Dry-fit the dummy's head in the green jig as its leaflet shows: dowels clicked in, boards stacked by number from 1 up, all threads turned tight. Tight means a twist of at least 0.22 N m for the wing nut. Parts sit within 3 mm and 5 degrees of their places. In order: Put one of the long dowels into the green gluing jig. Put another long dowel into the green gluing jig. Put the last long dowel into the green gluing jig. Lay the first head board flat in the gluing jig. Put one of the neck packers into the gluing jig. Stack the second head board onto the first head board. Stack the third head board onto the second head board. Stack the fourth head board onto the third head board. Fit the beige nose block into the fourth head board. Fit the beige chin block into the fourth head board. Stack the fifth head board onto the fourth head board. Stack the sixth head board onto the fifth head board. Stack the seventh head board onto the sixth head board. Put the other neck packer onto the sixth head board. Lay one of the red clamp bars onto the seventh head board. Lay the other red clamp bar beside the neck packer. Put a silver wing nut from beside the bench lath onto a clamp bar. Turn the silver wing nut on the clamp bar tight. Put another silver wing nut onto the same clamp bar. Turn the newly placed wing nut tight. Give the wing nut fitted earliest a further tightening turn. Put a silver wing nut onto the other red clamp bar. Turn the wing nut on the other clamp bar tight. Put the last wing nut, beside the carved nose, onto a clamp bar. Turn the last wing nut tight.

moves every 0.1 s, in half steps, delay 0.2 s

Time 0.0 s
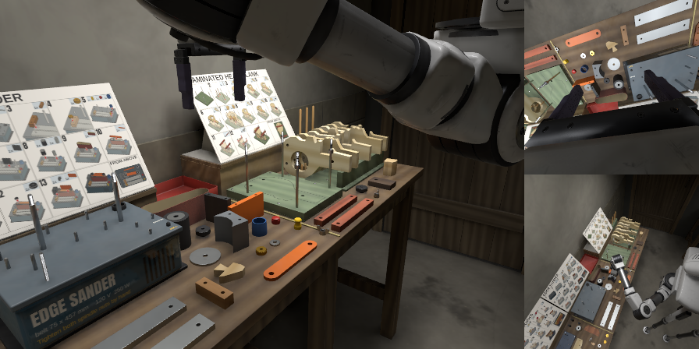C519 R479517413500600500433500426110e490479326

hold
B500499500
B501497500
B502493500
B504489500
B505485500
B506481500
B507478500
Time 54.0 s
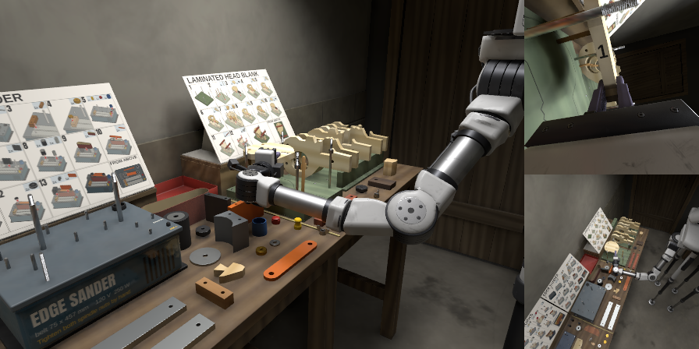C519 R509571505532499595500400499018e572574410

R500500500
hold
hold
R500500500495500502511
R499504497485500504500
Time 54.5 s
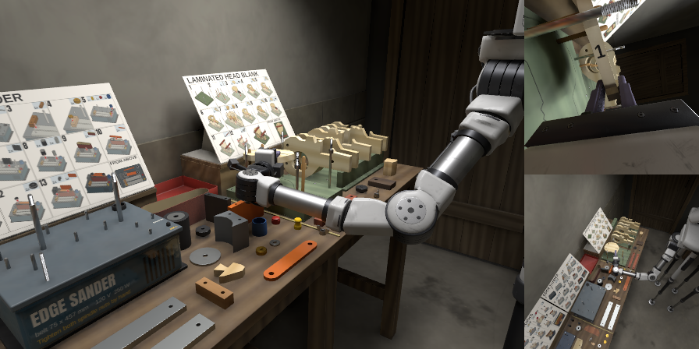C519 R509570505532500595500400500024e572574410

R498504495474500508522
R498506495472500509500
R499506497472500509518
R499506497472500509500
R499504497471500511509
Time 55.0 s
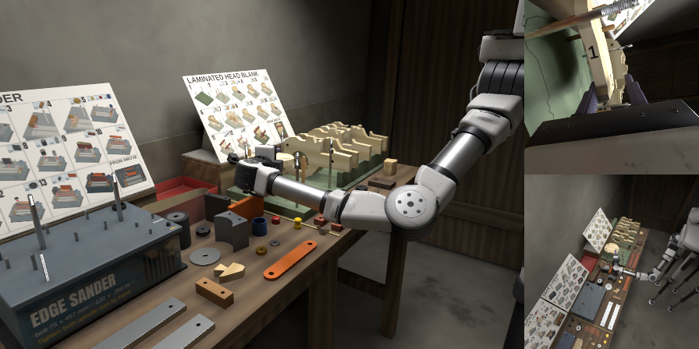C519 R509571505531515594505401514046e569570406

R501504498471500511500
R500506500472500509507
R500508500472500509500
R497508497476500509500
R496506489484500506500
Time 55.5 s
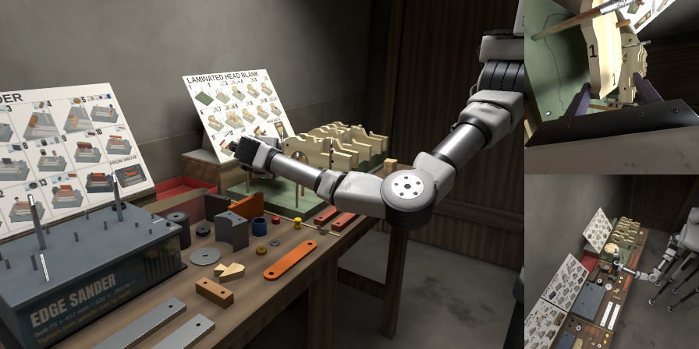C519 R509573505529540587512408538074e565560401

R495502482492500503500
R495498482
R495488482
R494478484
R494468484
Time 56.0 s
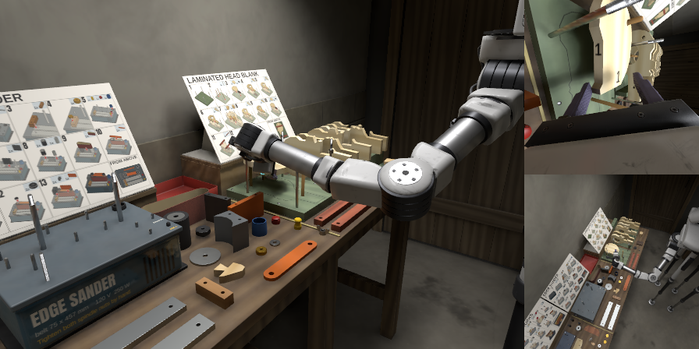C519 R508574502527552581516415549074e563555399

R496458485
R497462488
hold
R500496500
hold
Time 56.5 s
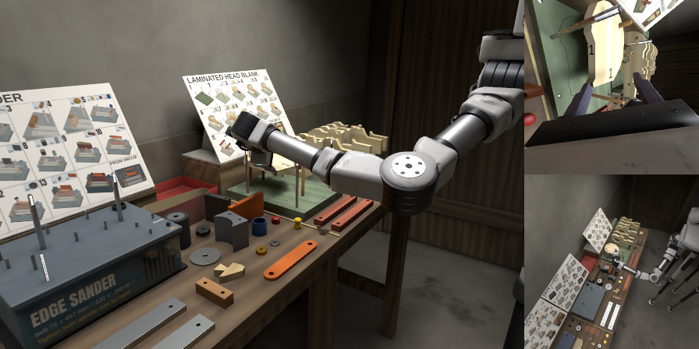C519 R506566498527552581517415549074e562551397

R500500500
R498484504498498504490
R496456509496498509500
R489436524490498522460
R481434542483496536460
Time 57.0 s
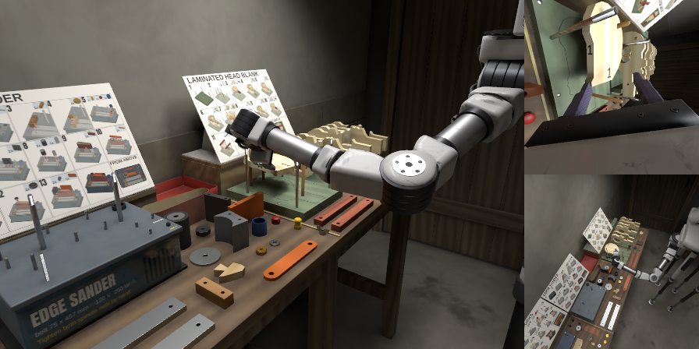C519 R506564498526552581517415550074e562550397

R476454562476496553460
R469484576467496566460
R464508583460496572462
R463518584456498572500
R464532578454500567500e457422579
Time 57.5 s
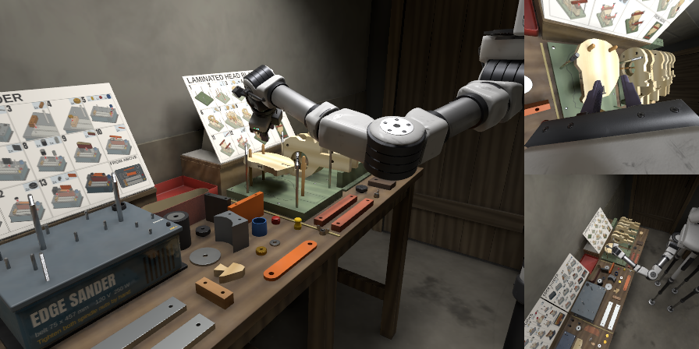C519 R501552510502571570543436564034e554533399

R469554567457500555500
R477568549465500541500
R485574533476500528500
R490566517486500516500
R495558506
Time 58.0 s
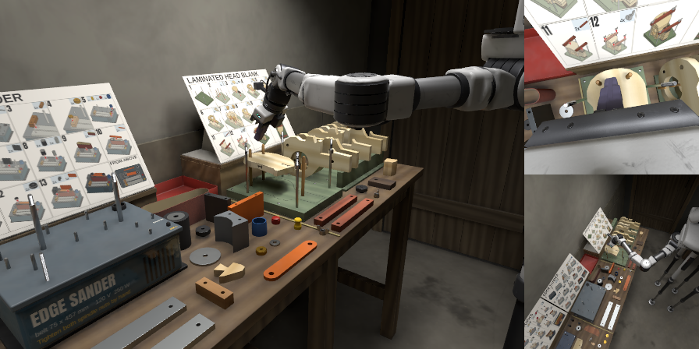C519 R494562528461582542563490577000e544517417

R500548500
R501544498499500502500
R501544498
R500542500
R500542500
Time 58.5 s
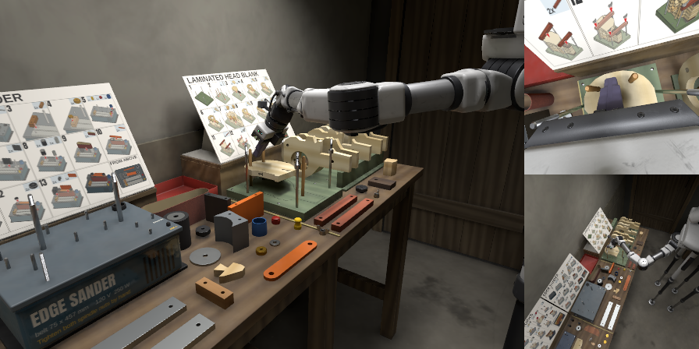C519 R492576530455582537563500577000e543522422

R500544500
R500544500
R500542500
R500538500
R500530500
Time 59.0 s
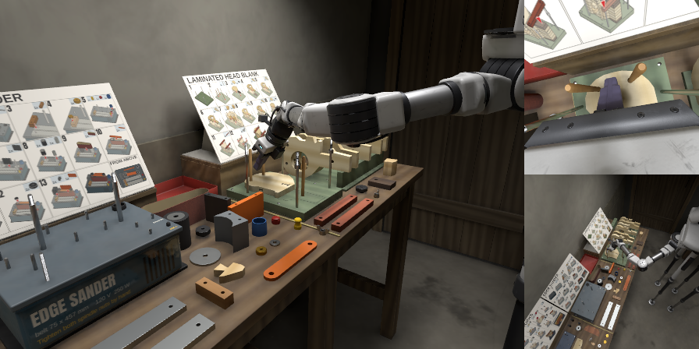C519 R492587530455582536563500577000e544528423

R502520501
hold
hold
R503482497
R510452493
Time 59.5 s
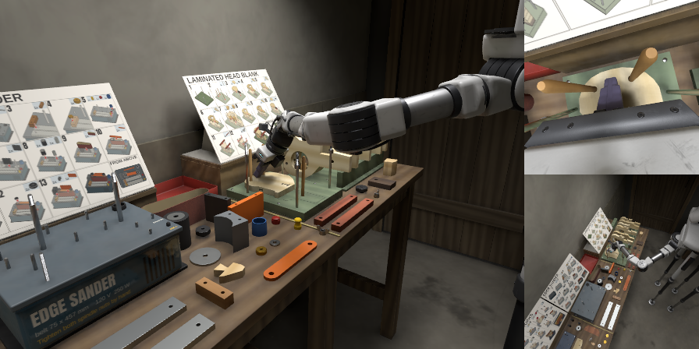C519 R492593530455581537563500577000e544531423

R520418485
R540404476499500497514e501438465
R556402479496500494500e501438474
R569408490495500491531e501442483
R577412500494500489500e500442496
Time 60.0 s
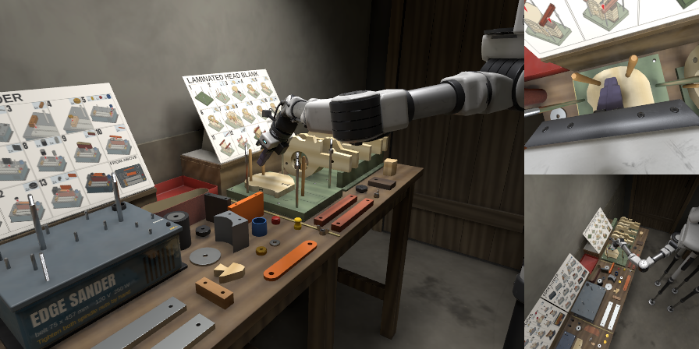C519 R496579528455582537563500577000e544523419

R582416503493500486533
R586414505491502485500
R588420505491502485516
R591434504491502485500
R598454503491502485505
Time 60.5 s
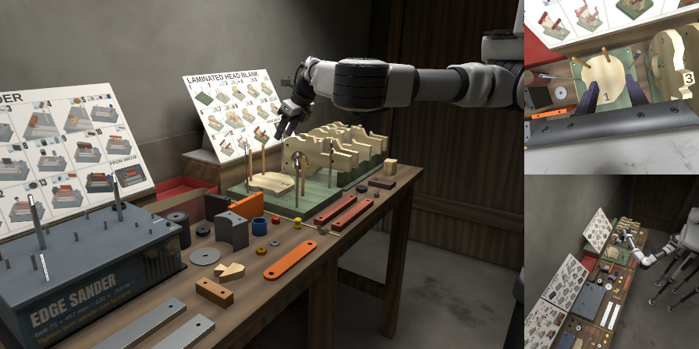C519 R516557527463587532563498577048e544509417

R607484501491502482500
R615510500490502480500
R619528500490502480500
R619534500490502480500
R617540499490502480500
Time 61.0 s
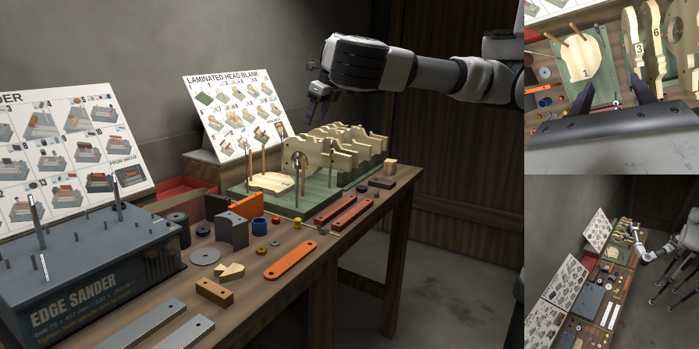C519 R541548527476594526564495577064e544501422

R612546501490502480500
R604560504491502482500
R595570509491502485500
R590580511492502488500
R587584512492502488500
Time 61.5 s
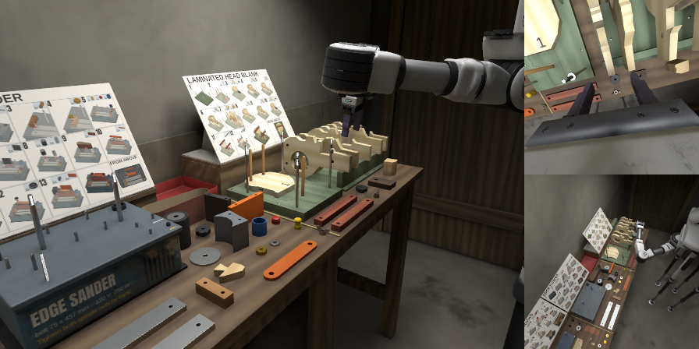C519 R570559527492598518564491576064e541504433

R585584511494500489500
R584584510495500487500
R577580509494500489500
R564576510496502489500e509560548
R541566508
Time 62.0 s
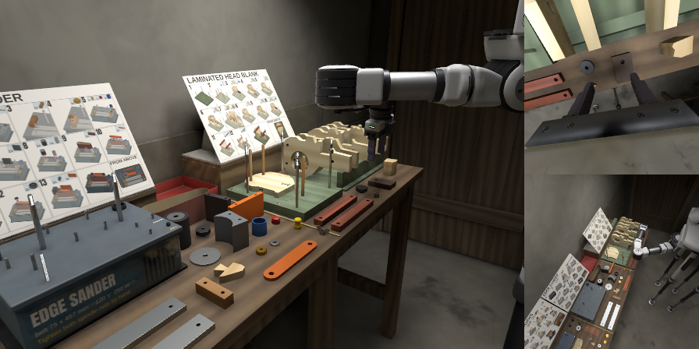C519 R592580530503599512564489576064e540515448

R520554505499500497500
R505530503
hold
R500500500
hold
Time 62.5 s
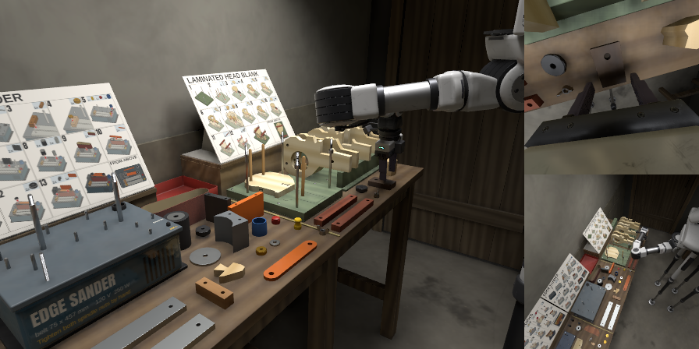C519 R601596532507599509563488576064e542526456

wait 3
R499512502
R501524503
R503530503
R503528503
R503528503
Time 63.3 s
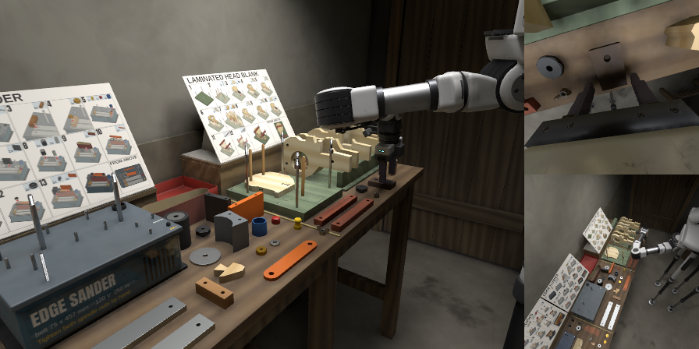C519 R601599532507599509563488576064e542527456

R503526503
R502518501
hold
hold
R500498500499500497460
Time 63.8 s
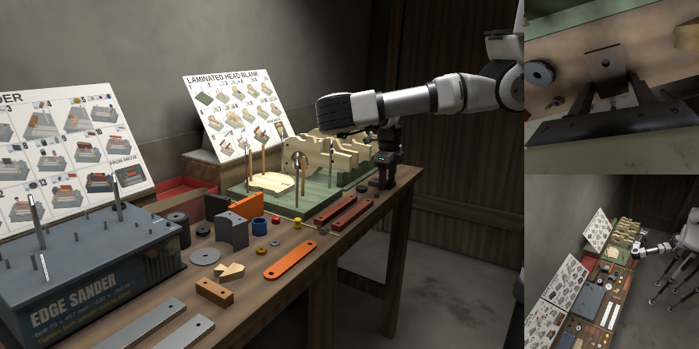C519 R602605533507599509563488576064e543531457

R502500501498500499460
R500500500500500500460
R500500500
R500500500500500500460
R500500500500500500490
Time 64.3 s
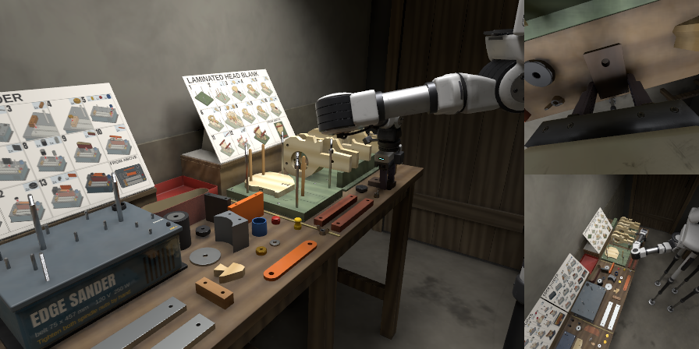C519 R602605533508599509563488576052e543531458

R500500500500500500490
R500500500500500500490
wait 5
R498470499
R493438497
R476414485
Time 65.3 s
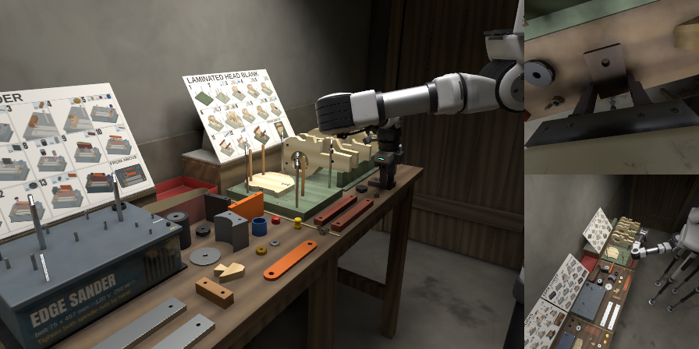C519 R602605533508599509563488576052e543531457

R462408473
R449406468
R447406467
R448406465
R446406464e501458430
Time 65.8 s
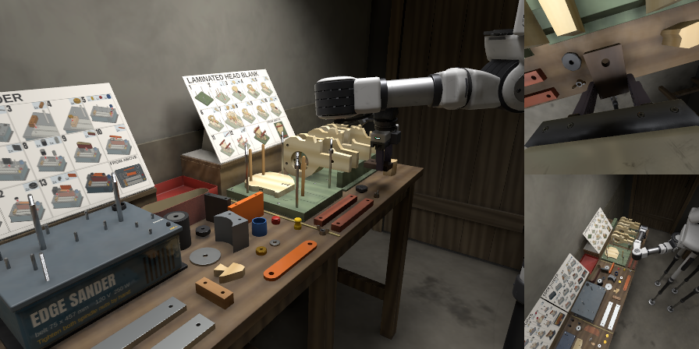C519 R595585528508599509563488576052e540519448

R444408463
R440416463500498500500
R430432457
R419448451
R412460448
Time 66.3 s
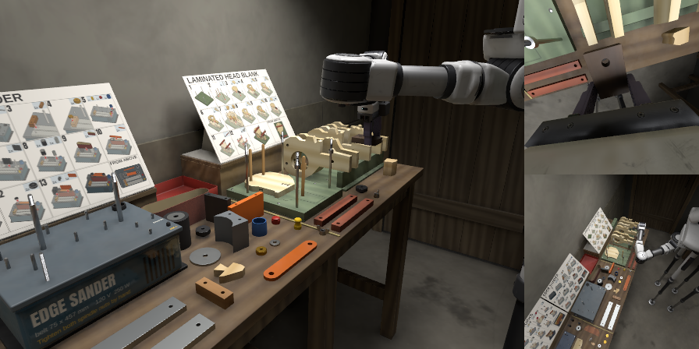C519 R581561519508599509563488577052e541508431

R408468446e522504429
R406480446
R406492446
R406510446
R409528449
